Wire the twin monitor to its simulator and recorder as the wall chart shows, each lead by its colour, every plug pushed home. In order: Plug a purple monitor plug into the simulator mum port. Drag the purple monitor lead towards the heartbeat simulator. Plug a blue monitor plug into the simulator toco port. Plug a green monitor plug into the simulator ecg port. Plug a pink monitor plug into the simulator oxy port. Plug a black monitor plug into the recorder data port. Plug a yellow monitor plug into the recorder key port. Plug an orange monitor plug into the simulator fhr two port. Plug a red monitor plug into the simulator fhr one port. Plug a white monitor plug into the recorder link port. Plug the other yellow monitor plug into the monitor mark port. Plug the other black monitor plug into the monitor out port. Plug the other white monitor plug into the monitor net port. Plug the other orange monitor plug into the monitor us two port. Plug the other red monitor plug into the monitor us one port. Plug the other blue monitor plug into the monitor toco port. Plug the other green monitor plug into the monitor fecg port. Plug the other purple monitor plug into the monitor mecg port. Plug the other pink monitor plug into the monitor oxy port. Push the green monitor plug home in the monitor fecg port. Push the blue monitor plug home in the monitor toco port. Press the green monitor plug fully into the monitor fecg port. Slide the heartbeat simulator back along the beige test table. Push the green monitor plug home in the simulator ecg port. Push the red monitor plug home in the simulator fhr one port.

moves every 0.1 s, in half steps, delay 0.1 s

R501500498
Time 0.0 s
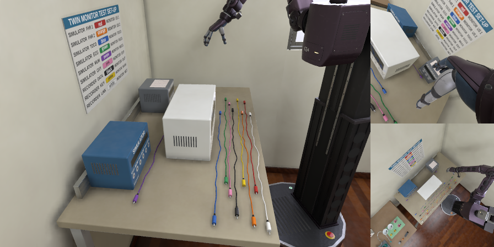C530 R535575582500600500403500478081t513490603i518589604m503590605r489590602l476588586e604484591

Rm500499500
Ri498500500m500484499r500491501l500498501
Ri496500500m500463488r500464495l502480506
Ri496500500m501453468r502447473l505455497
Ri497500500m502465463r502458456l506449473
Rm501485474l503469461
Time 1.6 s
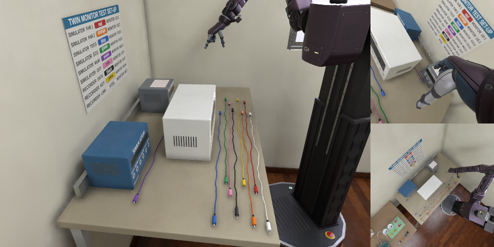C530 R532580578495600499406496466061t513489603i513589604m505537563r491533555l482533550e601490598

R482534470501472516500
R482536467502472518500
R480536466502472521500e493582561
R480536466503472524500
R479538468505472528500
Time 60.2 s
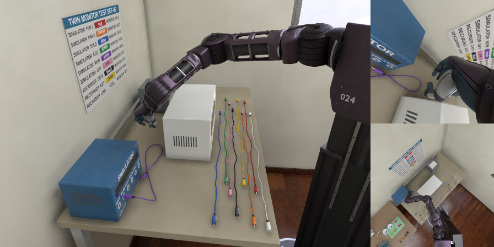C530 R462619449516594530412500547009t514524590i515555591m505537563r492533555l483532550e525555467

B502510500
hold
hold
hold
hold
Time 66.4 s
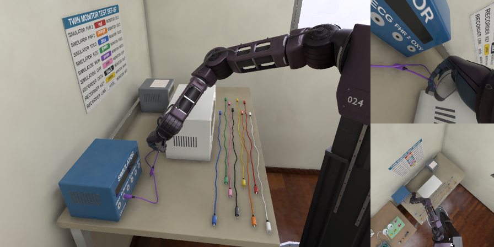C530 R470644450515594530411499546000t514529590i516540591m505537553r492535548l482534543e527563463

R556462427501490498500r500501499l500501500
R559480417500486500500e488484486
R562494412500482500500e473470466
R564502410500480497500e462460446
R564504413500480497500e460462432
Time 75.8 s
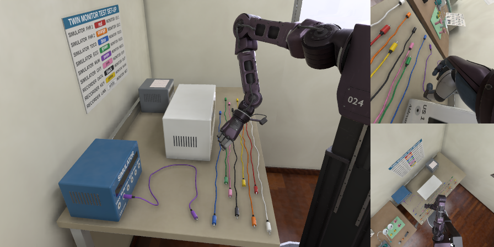C530 R531641446462590520453500412013t514522591i514557591m505536562r492534555l482533550e556543492

Re538510519
Re541514519
Re537514517
hold
hold
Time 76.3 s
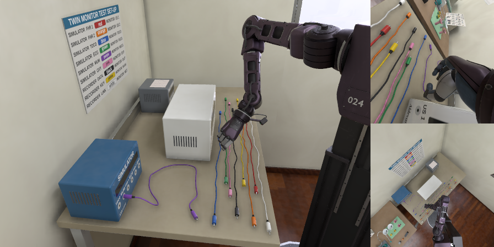C530 R531641446462590520453500412013t514522591i514557591m505536562r492534555l482533550e565546496

hold
R487500484500504500500
R473500469500510500500e445508478
R459498454500516500500e422512464
R450500443503520500500e414518456
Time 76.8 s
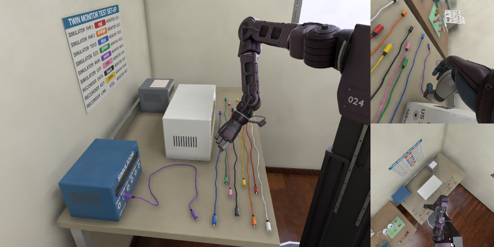C530 R526641441463590522448499415013t514522591i514557591m505536562r492534555l482533550e555547492

R443500432502522501500e415526450
R439498427502524501500
R444498431502524501500
R451498441502520501500e450528450
R462498456500514500500
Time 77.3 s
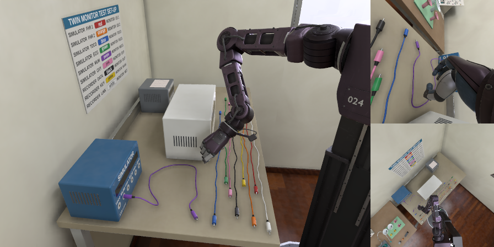C530 R512641424468590530432500427013t514522591i514557591m505536562r492534555l482533550e537554478

R476500471500510500500
R487498484
hold
hold
hold
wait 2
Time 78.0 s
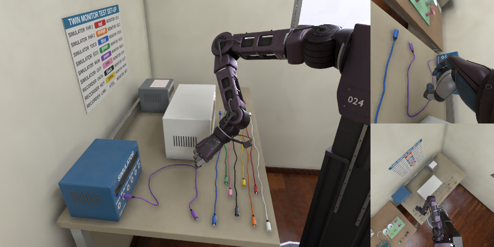C530 R509641421470590531429500430013t514522591i514557591m505536562r492534555l482533550e534556474

R503500500
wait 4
Re510508507
hold
Re514510512
hold
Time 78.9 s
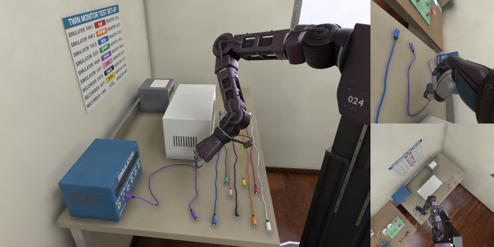C530 R509641420470590531429500430013t514522591i514557591m505536562r492534555l482533550e536558476

Re514510512
hold
Re513512509
hold
R503500500e515512510
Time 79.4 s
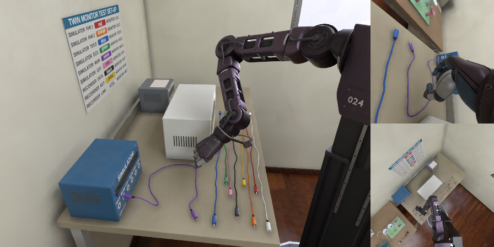C530 R509641421470590531429500430013t514522591i514557591m505536562r492534555l482533550e538560478

Re516514509
hold
Re516514509
Re521518512
Re522520511
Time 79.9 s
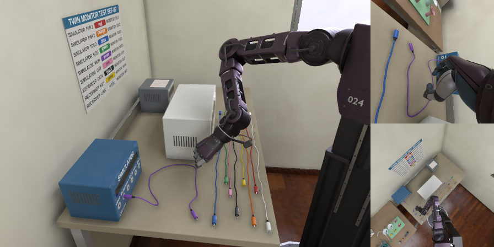C530 R509641421470590531429500430013t514522591i514557591m505536562r492534555l482533550e543564481

Re522520511
Re529528511
Re536536511
Re544544511
Re552552510
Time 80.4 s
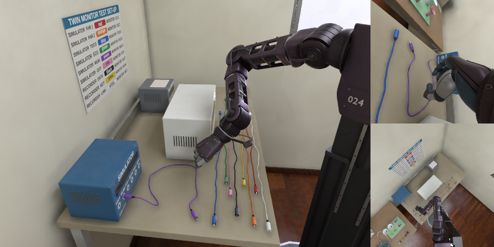C530 R509641421470590531429500430013t514522591i514557591m505536562r492534555l482533550e551572484

Re560558506
Re567566499
Re569568493
Re549548490
hold
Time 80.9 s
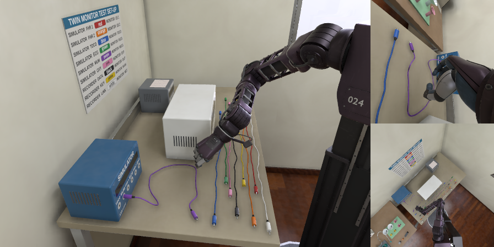C530 R509641421470590531429500430013t514522591i514557591m505536562r492534555l482533550e566587484

hold
hold
Re516516494
Re538538485
Re553554474
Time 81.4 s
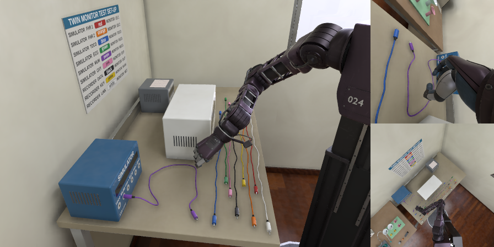C530 R509641421470590531429500430013t514522591i514557591m505536562r492534555l482533550e570591482

Re555556468
Re555558461
Re554556455
Re546548452
hold
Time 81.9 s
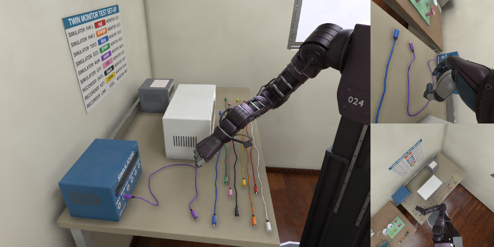C530 R509641421470590531429500430013t514522591i514557591m505536562r492534555l482533550e584605472

hold
hold
R511498513502504501500
R525496527503506502500
R539494545505506503500
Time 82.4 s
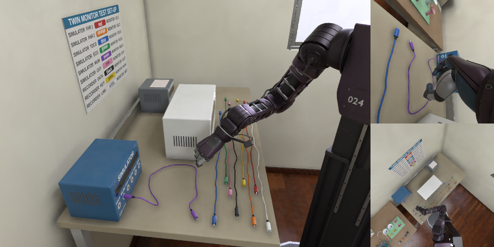C530 R511640424470590532427500431013t514522591i514557591m505536562r492534555l482533550e588605472

R549494559505508503500
R559494576507510505500
R564492590507512505500
R564490600508514506500
R562490603508516506500
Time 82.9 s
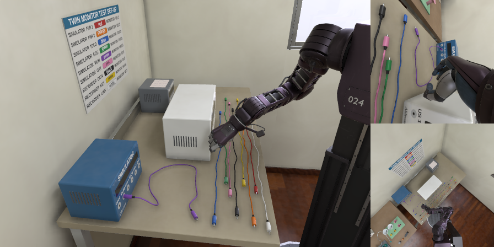C530 R526638445469587540421500438013t514522591i514557591m505536562r492534555l482533550e611593481

R555490605508516506500e600446497
R549490611509516504500e598460476
R544490614511516505500e579460478
R538492615511516505500e559462483
R531492615509514504500e544480480
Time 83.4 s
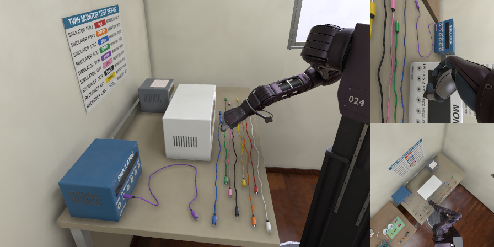C530 R538635475472582550413500450013t514522591i514557591m505536562r492534555l482533550e632580479

R525490616509516504500e533494477
R523490619511516505500e520500482
R522490618512516504500e509500491
R523490619510516503500e501500498
R522490618509516504500e494500505
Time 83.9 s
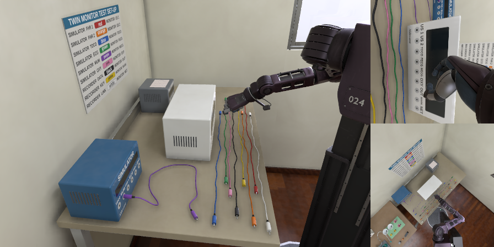C530 R544633507476577560407501462013t514522591i514557591m505536562r492534555l482533550e637579476

R522490618509516504500e486498512
R517490618510516503500e479498519
R514490618510516503500e470498525
R510490617510518503500e463500528
R505488614510518503500e454510526
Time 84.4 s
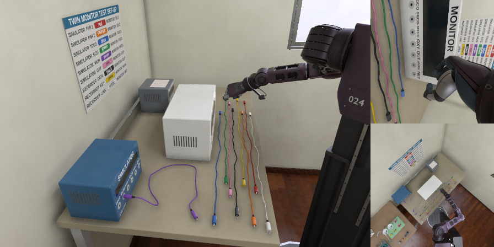C530 R549630539483571568403500476013t514522591i514557591m505536562r492534555l482533550e631577481

R498490606510516503500e446524521
R495492590509514501500e444534514
R492494573507512500500e444534509
R493494551506510499500e452530505
R493496534504506501500e462524502
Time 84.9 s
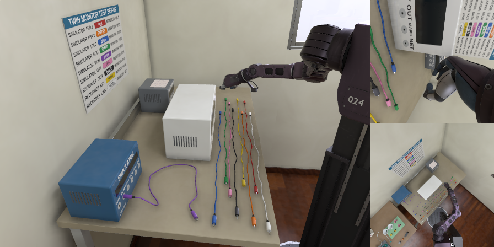C530 R548628562491566574401500488013t514522591i514557591m505536562r492534555l482533550e619584485

R496498517503504500500e476514500
hold
hold
hold
hold
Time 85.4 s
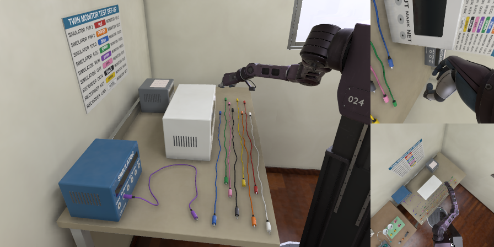C530 R548628564492566575401500490013t514522591i514557591m505536562r492534555l482533550e616586485

R498498496
R496498495
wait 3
R498500496
R498512496e497516500
R498530496e499534502
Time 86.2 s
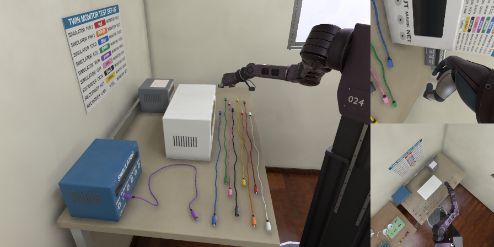C530 R547629564492566575401500489013t514522591i514557591m505536562r492534555l482533550e615587485

R501546496e500548500
R500552497e496550499
R500554497e494550498
R500548497e496546499
R501542496e499544502
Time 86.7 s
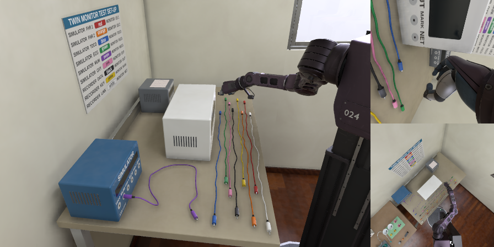C530 R547642564492566575401500490013t514522591i514557591m505536562r492534555l482533550e615599485

R501542496e499544502
R500540497e499544502
R500532497e500540503
R498516496e500526503
hold
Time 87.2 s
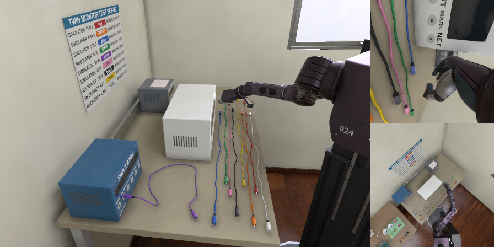C530 R547652564492566575401500489013t514522591i514557591m505536562r492534555l482533550e616610485

hold
hold
hold
R492512501502496501500e481512499
R483528503502492501500e465524497
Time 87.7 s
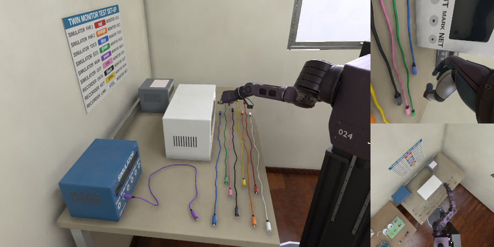C530 R547652564492565575401500489013t514522591i514557591m505536562r492534555l482533550e615610485

R473542503500486500500e447528499
R469548505500484500500
R475548504500488500500
R487542501
R494534498501498498500
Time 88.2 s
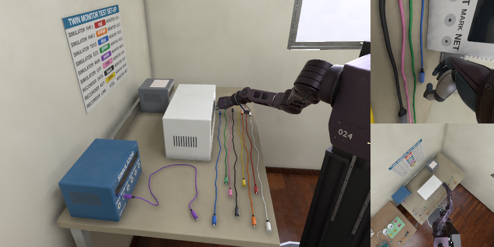C530 R541663566484566574402499479013t514522591i514557591m505536562r492534555l482533550e601616484

R500526497
R500516497
R501506496500500500500
hold
R500500497
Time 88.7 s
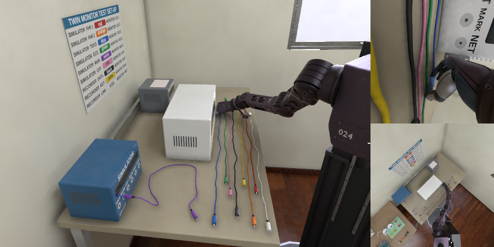C530 R541668566483565574402500478013t513522590i514557591m505536562r492534555l482533550e598617483

Rt502500500
hold
hold
hold
hold
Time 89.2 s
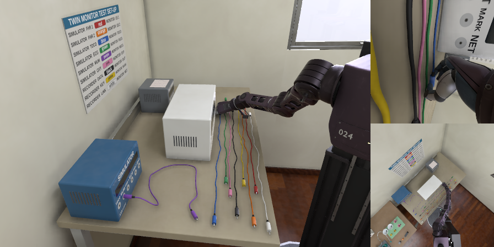C530 R541668566483565574402500478013t513522590i514557591m505536562r492534555l482533550e598617483

Rt502505500i501496500
Rt501505500
Ri500495500
Ri500495500
hold
Rt501497500i501495500
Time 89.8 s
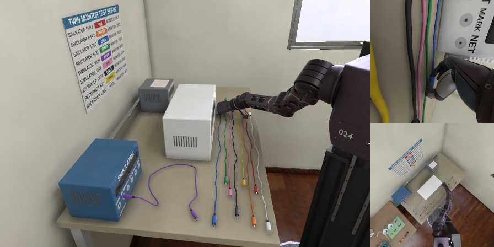C530 R540668566483565574402500478006t513526591i515552592m505536562r492534555l482533550e598617484

Ri501495500
Ri501495500
Ri501495500
Ri500495500
Rt501505499i501496498
